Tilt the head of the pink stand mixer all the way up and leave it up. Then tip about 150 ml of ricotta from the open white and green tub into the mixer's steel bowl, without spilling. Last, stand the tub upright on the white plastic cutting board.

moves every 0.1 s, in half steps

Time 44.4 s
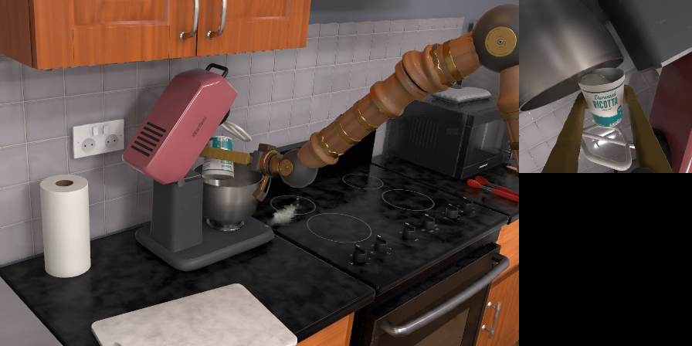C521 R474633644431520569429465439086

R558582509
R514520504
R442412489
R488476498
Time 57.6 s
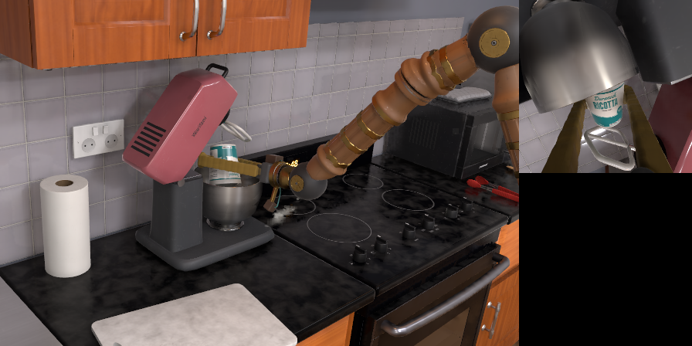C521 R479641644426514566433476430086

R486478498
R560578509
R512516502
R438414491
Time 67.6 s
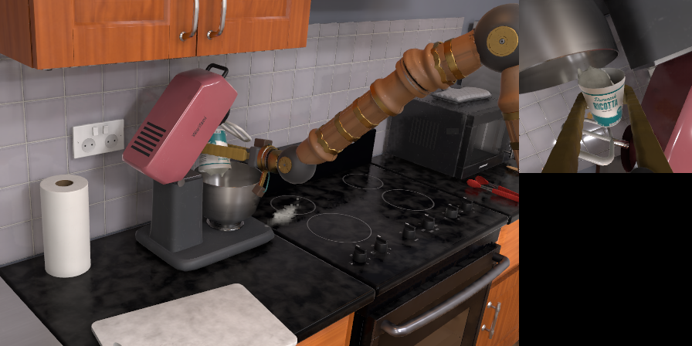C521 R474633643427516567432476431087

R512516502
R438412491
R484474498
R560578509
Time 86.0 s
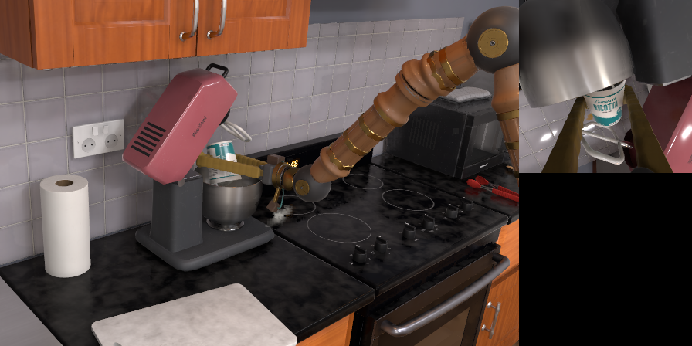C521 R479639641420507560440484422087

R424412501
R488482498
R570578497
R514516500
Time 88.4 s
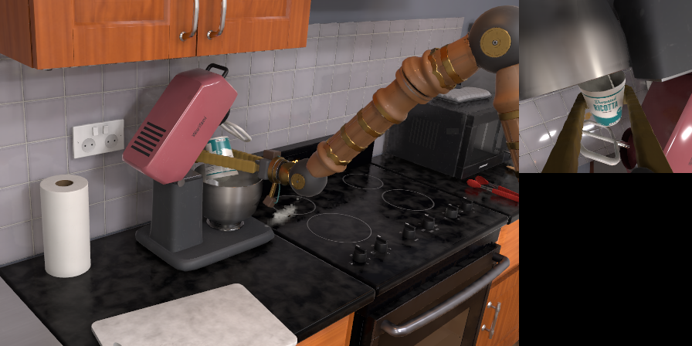C521 R478638641421508560439485422087

R432420501
R484478500
R568576497
R516516500
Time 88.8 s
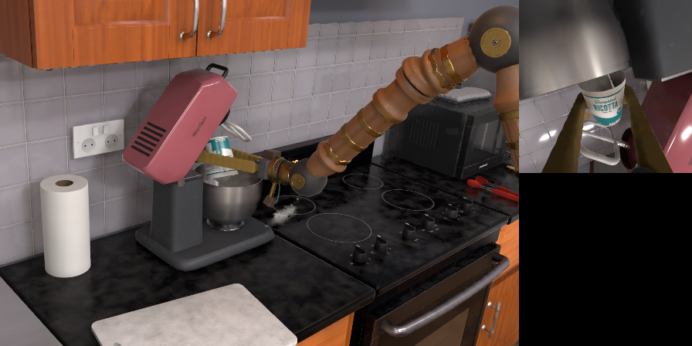C521 R478638641421508560439485422087

R432422503
R484480500
R568576497
R516516500
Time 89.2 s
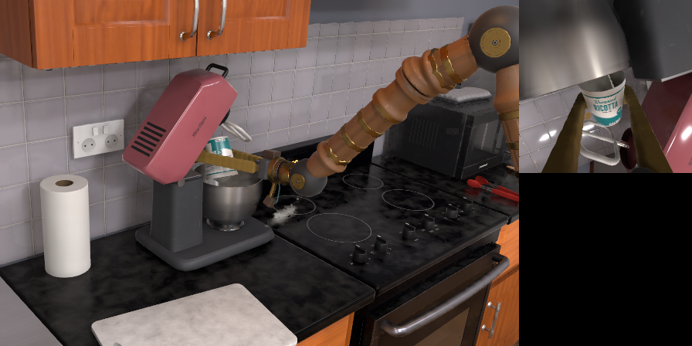C521 R475635641421508561439485422087

R434420501
R484480500
R568576499
R516516500
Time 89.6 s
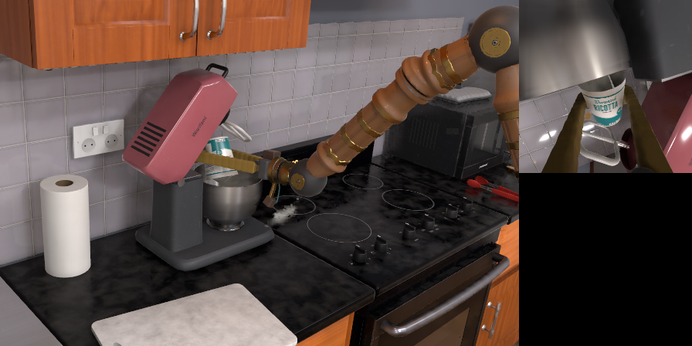C521 R478638641421508560439485422087

R432420501
R484480500
R568576497
R516516500
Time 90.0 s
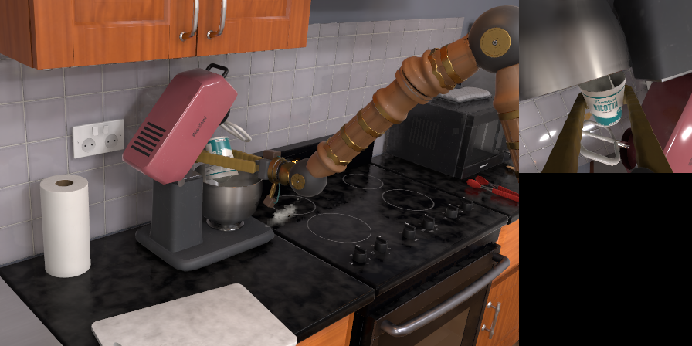C521 R478638641421508560439485422087

R432420503
R484478500
R568576497
R516516500
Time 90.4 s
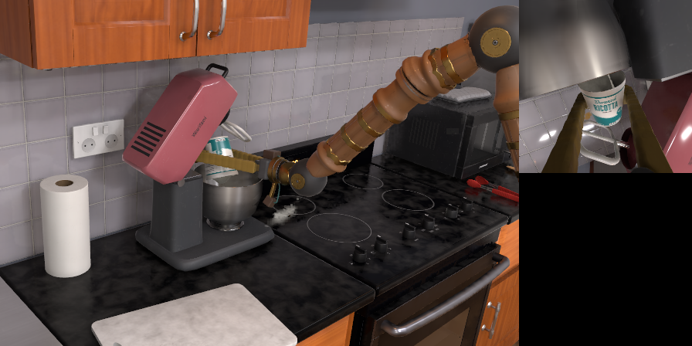C521 R478638641421508560439485422087

R432422503
R484480500
R568576497
R516514498
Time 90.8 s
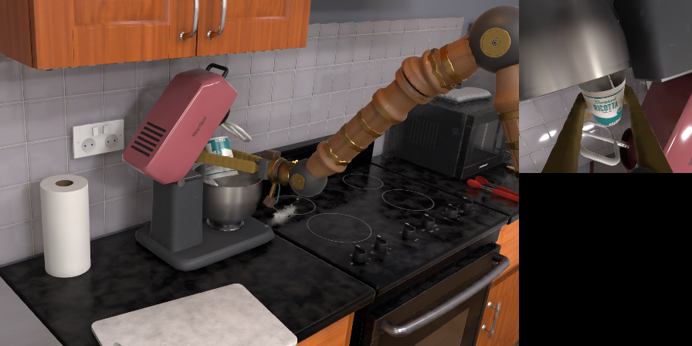C521 R478638641421508560439485422087

R432420501
R482478500
R568576499
R534536500
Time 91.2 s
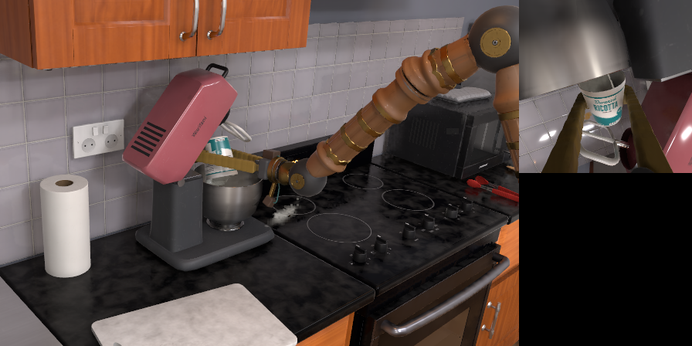C521 R478638641421508560439485422087

R456448502
R448436501
R480474498
R498494498
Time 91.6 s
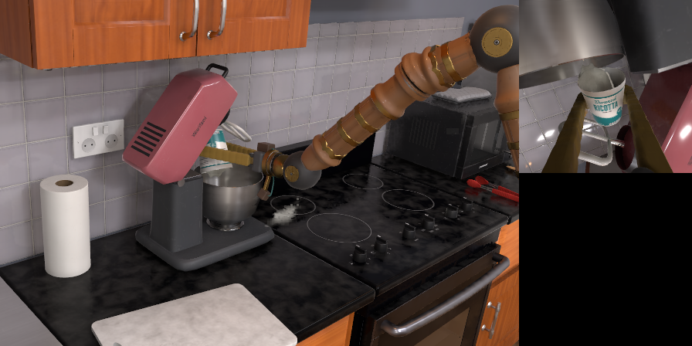C521 R471630641421508561439485422087

hold
hold
hold
hold
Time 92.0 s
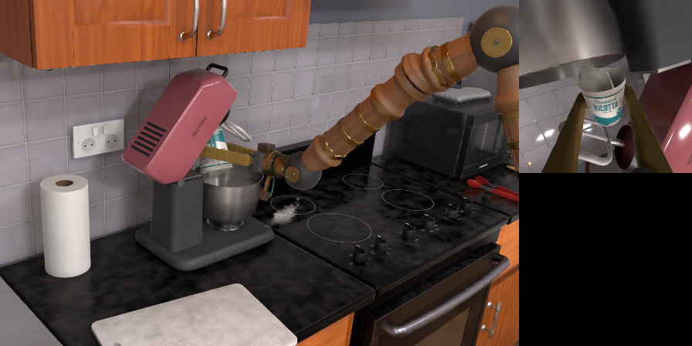C521 R471630641421507560439485422087

hold
hold
hold
hold
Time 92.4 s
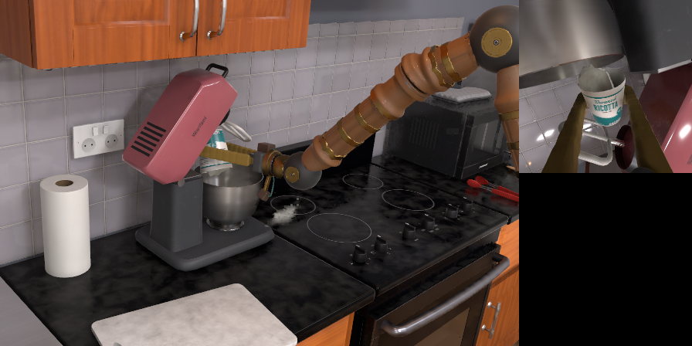C521 R471630641421507560439485422087

hold
hold
hold
R540548500
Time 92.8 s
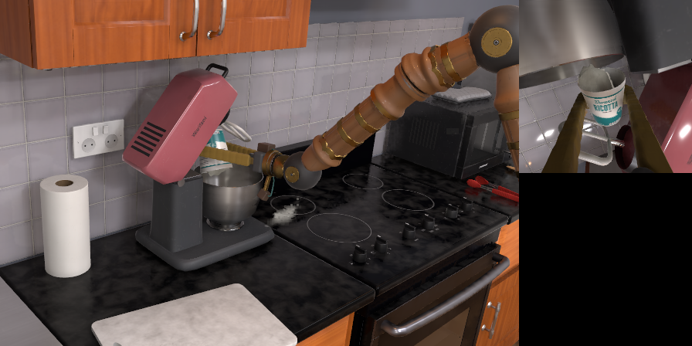C521 R471630641421507560439485422087

R564576499
R498498500500500500500
R428416503
R488484500
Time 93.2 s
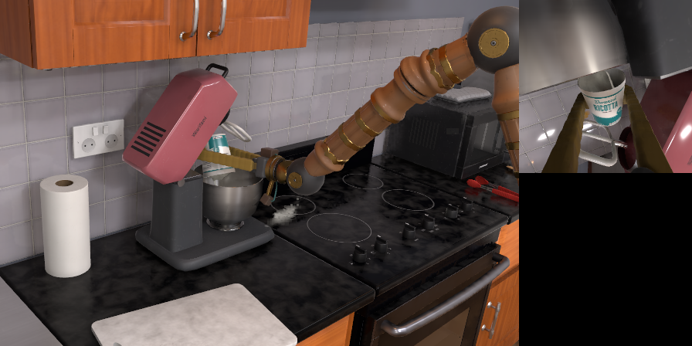C521 R471630642421508561439485422087

R570578497
R516516500
R432420503
R484480500
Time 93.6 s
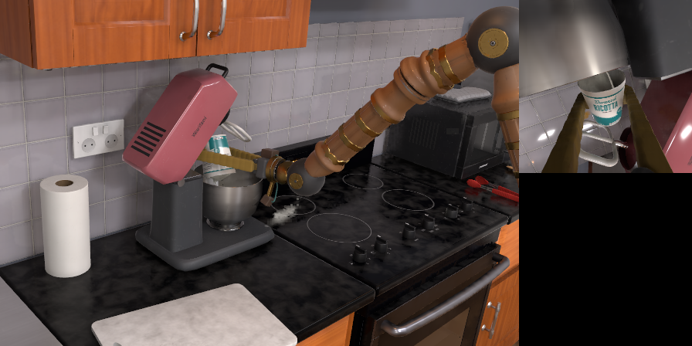C521 R471631642421507561439485422087

R568576497
R516516500
R432420503
R484478500
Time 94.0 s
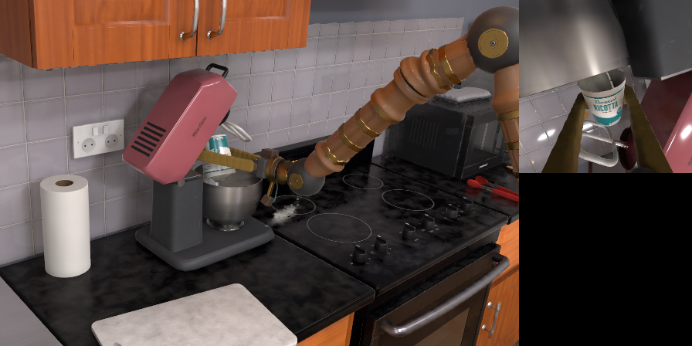C521 R471631642421507561439485422087

R568576497
R516516500
R432420503
R484478500
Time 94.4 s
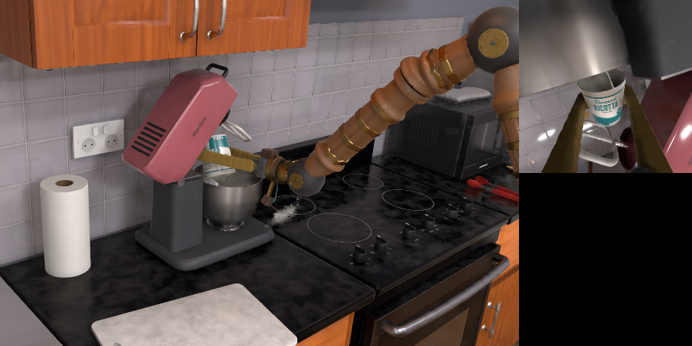C521 R474634641420507560440485422087

R568576497
R516516500
R432420503
R484480500
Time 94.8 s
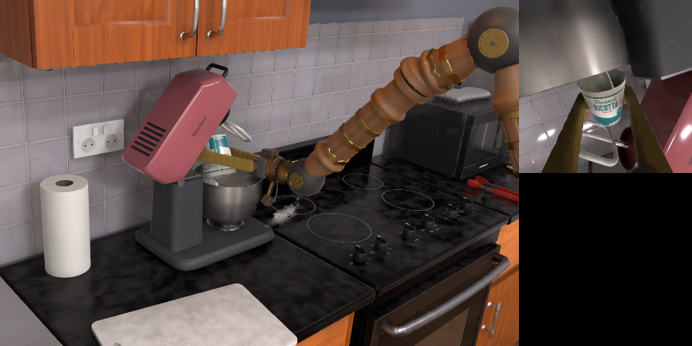C521 R471631642421507561439485422087

R568576497
R514514500
R432420501
R484480500
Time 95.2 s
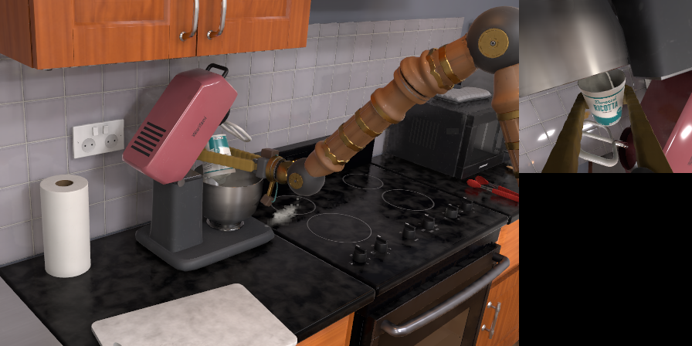C521 R474634641420507560440485422087

R568576497
R514516500
R432420503
R484478500
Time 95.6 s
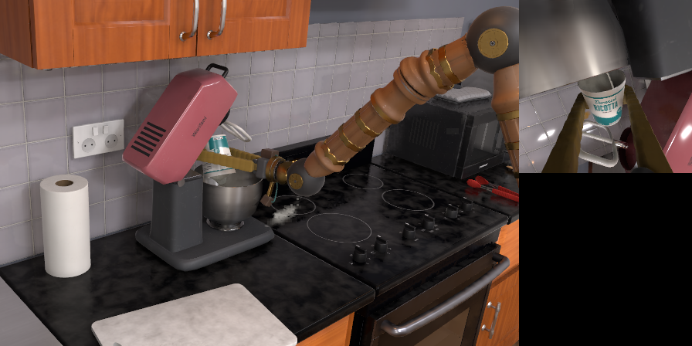C521 R474634641420507560440485422087

R568574497
R516514500
R432420503
R484480500
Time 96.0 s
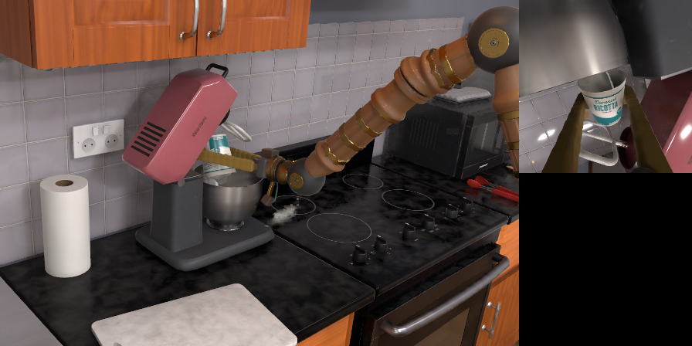C521 R474634641420507560440485422087

R568576497
R514516500
R430420503
R484478500
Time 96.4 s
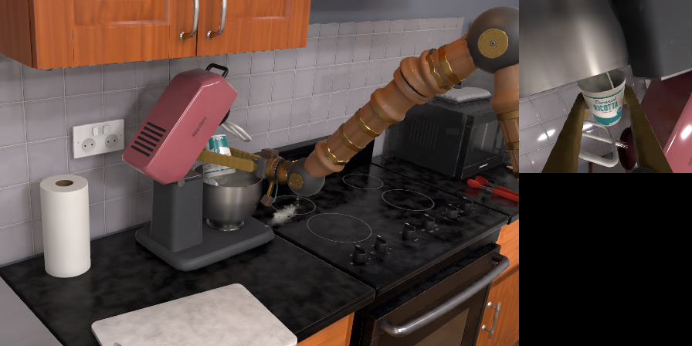C521 R471631642421507561439485422087

R568574497
R516516500
R432422503
R484480500
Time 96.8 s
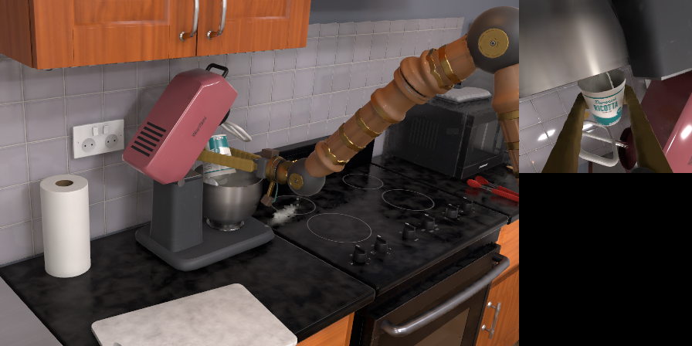C521 R474634641420507560440485422087

R568574497
R514514500
R432420503
R484480500
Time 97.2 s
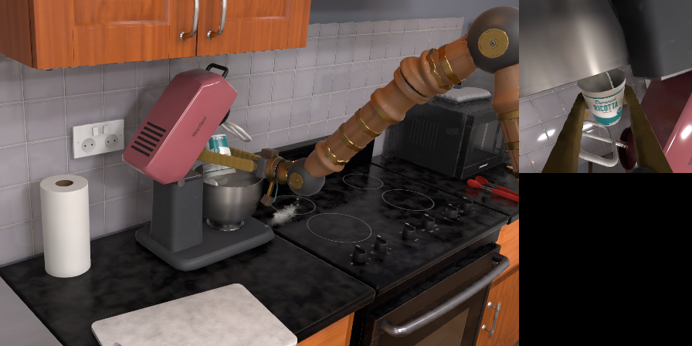C521 R471631642421508561439485422087

R568576497
R514514500
R432420501
R484478500
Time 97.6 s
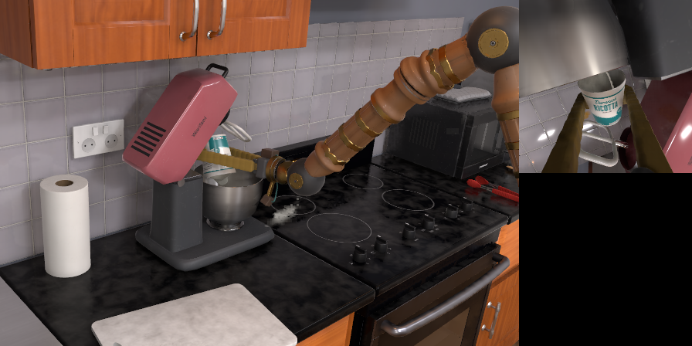C521 R471631641421508561439485422087

R568574497
R514516500
R432422503
R484478500
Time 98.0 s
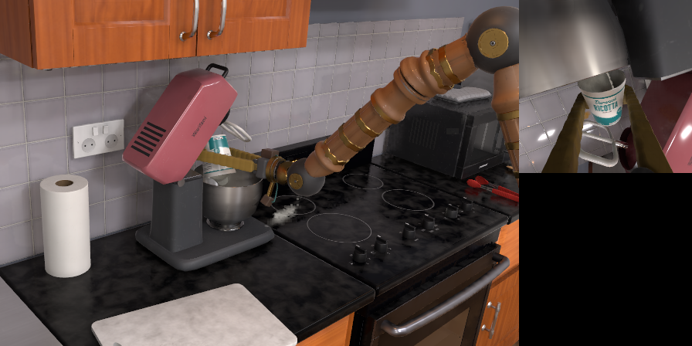C521 R471631642421508561439485422087

R568574497
R514516500
R430420503
R482476500
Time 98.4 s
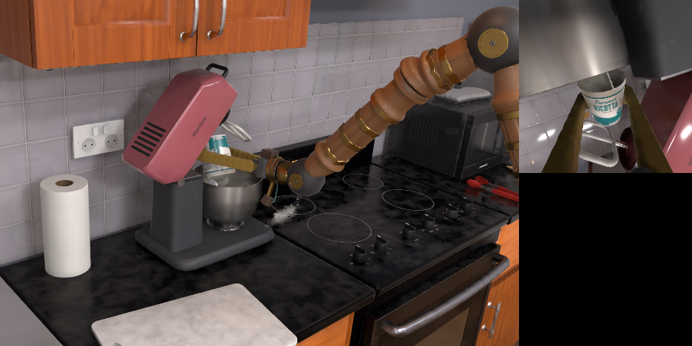C521 R471631642421507561439485422087

R568576497
R532534500
R454446502
R448436501
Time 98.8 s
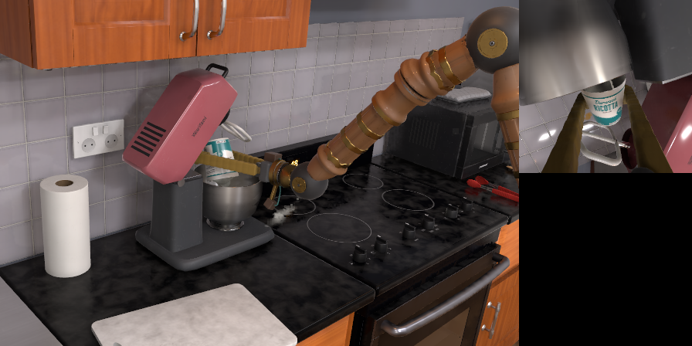C521 R473633641421507560439485422087

R480474498
hold
R500498500
hold
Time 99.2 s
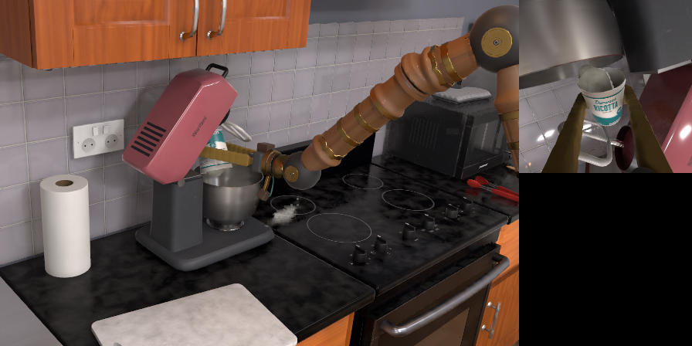C521 R471630641421508561439485422087

hold
hold
hold
hold
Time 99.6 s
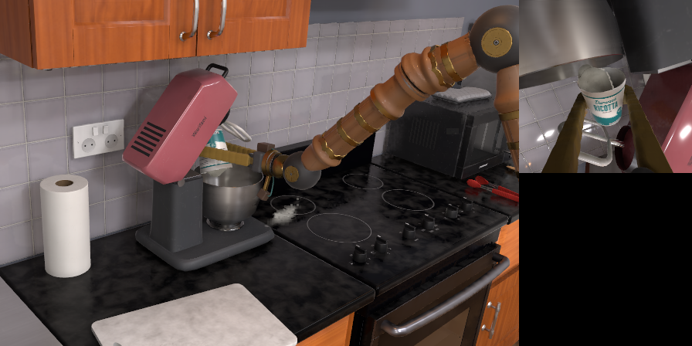C521 R471630641421508561439485422087

hold
hold
hold
hold
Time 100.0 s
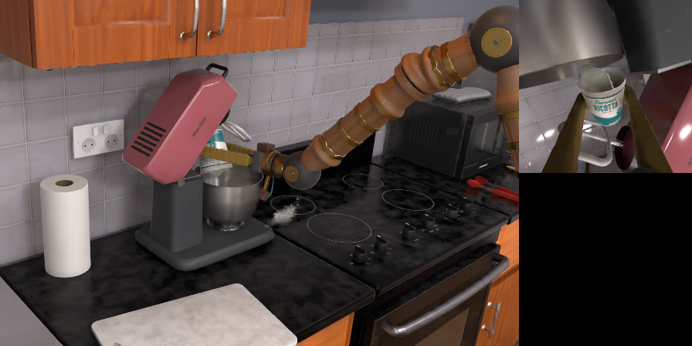C521 R471630641421508561439485422087

R542546500
R566574499500502502500
R498496500
R428416503
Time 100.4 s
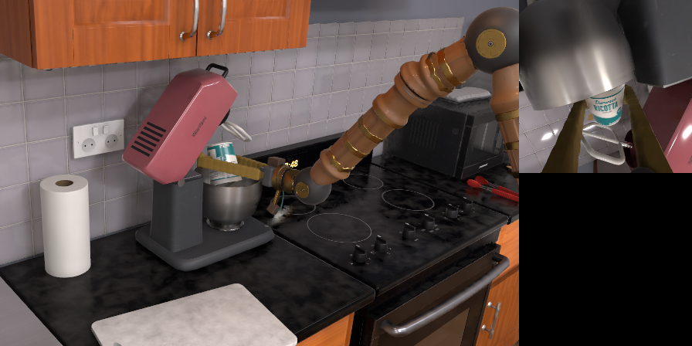C521 R476636641421506561439484422087

R488482500
R570578497
R516516500
R434422503
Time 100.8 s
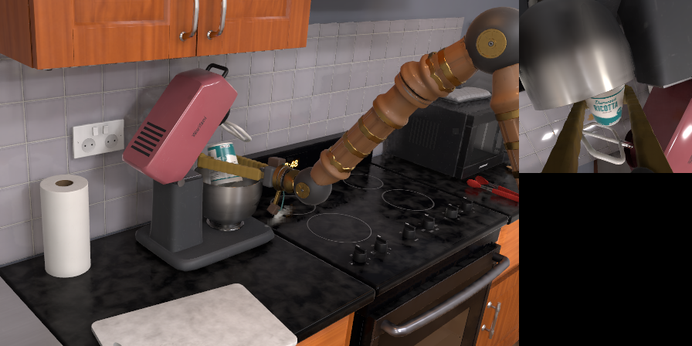C521 R476637641421506560439484422087

R486480500
R568576497
R516516500
R432422503
